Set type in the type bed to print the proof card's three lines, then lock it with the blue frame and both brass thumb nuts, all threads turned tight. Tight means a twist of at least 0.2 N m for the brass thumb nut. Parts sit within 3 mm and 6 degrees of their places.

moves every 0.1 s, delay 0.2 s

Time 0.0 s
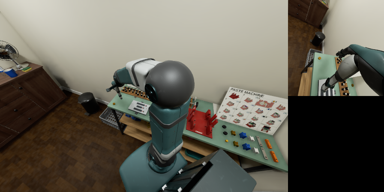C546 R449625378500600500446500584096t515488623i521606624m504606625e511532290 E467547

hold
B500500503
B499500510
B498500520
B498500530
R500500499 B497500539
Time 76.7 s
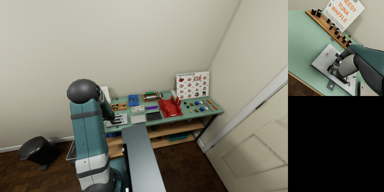C541 R427689377498600495481505598005t515532624i515560626m506544571e445554317 E395541

R500502499
R500502500t500502499i500498499m500500499
Rt500501500i500499500
Rt500499500i500501500m500500501
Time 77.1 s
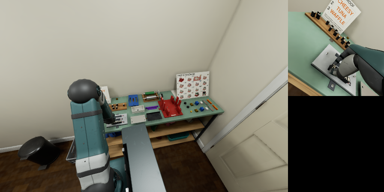C541 R427689376497600499481500598005t515532624i516560626m506544571e444555318 E395541

R500500499t500497500i500503500m500500501
hold
hold
Rt501500500i499502500m500500501
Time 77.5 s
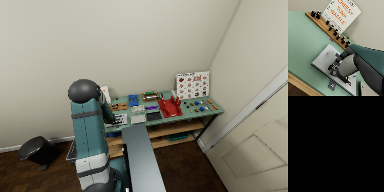C541 R427690376497600499481500598008t515530624i516562626m506544571e444555318 E395541

Rt500501500
Ri500501500m500500502
hold
hold
Rm500499501
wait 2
R499488501t500499500i499501500
R497478505500499500500
R490481521501496498500i500501500
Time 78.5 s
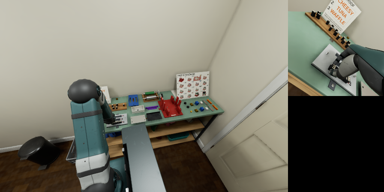C541 R427689376497600499481500598008t515530624i516564626m506543574e445553317 E395541

R482490538501494497500
R478496547501493497500
R477498548501492496500
R476498547502492496500
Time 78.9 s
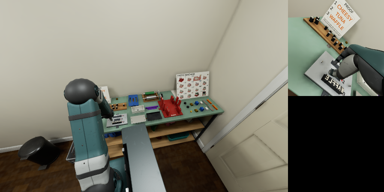C541 R421682388500600500475500597010t515529624i515564626m506543574e443555318 E395541

R476498546502493497500
R478498544502494497500
R480498540502494497500
R485499531502495498500
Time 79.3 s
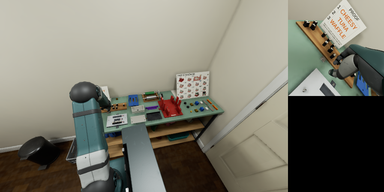C541 R412682408506600502464501593010t515529624i515565626m506543574e439564326 E395541

R490500520501497499500
R495500509
R498499503
hold
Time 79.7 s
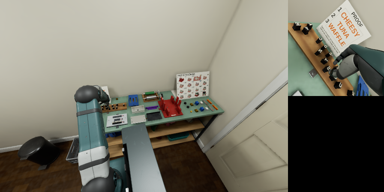C541 R406681420509600503458501591010t515529624i515565626m506543574e436570330 E395541

hold
R494502500500499500500
R487504500500498500500
R485507501500498500500
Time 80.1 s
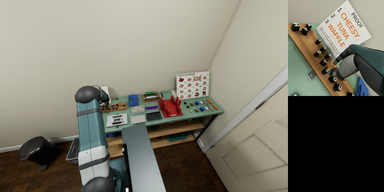C541 R405681421509600504458500591010t515529624i515565626m506543574e436571331 E395541

R486508501501498500500
R491509500
R496509499500499500500
R499509500
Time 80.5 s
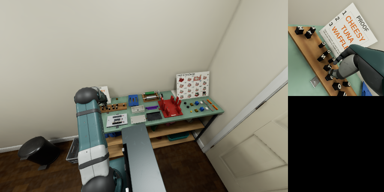C541 R399685421509600505455500589010t515529624i515565626m506543574e433574332 E395541

R500508500
R500505500
hold
hold
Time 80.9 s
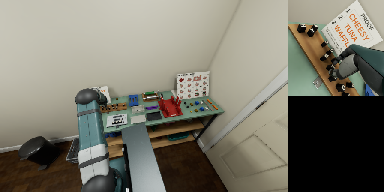C541 R399688421509600504455500589010t515529624i515565626m506543574e433576333 E395541

Rt500505500i500495500
hold
Rt500505500i500494500
Rt500505500i500494500
Rt500501499i500498499
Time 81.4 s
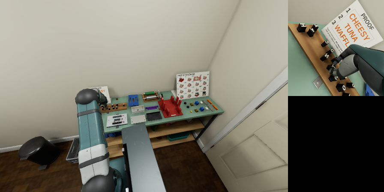C541 R399688421509600504455500589003t515533624i515560626m507543574e433576333 E395541

Rt501503499i501497499m500500498
Rm500500497
R499498499t501505499i501496499
R497497499t500504499m500500498
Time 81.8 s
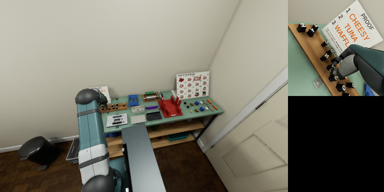C541 R399688421509600504455500589003t515533624i516559626m507543573e433576333 E395541

R496499499
R497503499500499500500
hold
R499502500500501500500
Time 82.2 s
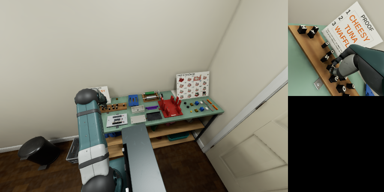C541 R398688421509600504454500589002t515534624i516559626m507543571e432576333 E395541

R500502500499504503500
R501501501498507505500
R501501501497510507500
R502502501497512508500
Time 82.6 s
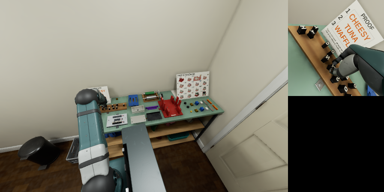C541 R398688421505600503459500591002t515534624i516559626m507543571e432577333 E395541

R502502500497512508500
R502501500497512508500
R502501500498512508500
R502502500498512509500
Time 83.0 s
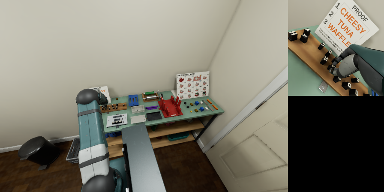C541 R398689421493600498476500597002t515534624i516559626m507543571e433577333 E395541

R502502499499512509500
R502501500499512509500
R503502500499512509500
R502502499500511509500
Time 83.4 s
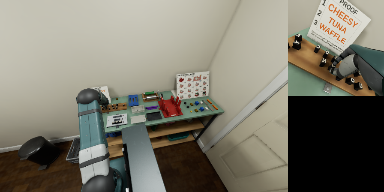C541 R398689421479598499495500600002t514534624i516559626m507543571e434576334 E395541

R502501499501511509500
R502502499501511510500t502504499i500496499m500500499
R502502499501511510500
R502502498501510510500
